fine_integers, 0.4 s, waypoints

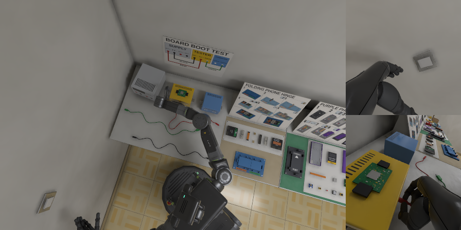R 578 -394 31, 15 -28 -95, -88 -47 0, 0, tips 16 40 105, 18 59 107, 6 46 63, -11 43 56, -22 42 51. L 399 401 385, 89 -45 11, -46 -85 25, 96, tips 15 12 123, 21 -106 124, 4 -106 125, -13 -107 122, -28 -104 102. Base. Camera 285 -49 1416, 18 -18 -97, -70 -72 0
57809,-39435,3096,25246,-15237,4122,0,1598,3958,10530,1826,5880,10742,630,4557,6251,-1053,4334,5610,-2207,4221,5078,39907,40133,38522,17951,-1917,18759,9600,1502,1196,12309,2111,-10564,12424,400,-10618,12530,-1256,-10691,12154,-2816,-10436,10223,0,0,0

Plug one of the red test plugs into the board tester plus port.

57627,-39518,3190,25528,-14828,4167,0,1922,4939,9994,2079,4761,10040,632,4555,6260,-1002,4391,5517,-2218,4208,5094,39854,40060,38564,17944,-1874,18746,9600,1500,1194,12310,2111,-10562,12425,400,-10616,12531,-1257,-10690,12154,-2816,-10434,10224,5,-31,8
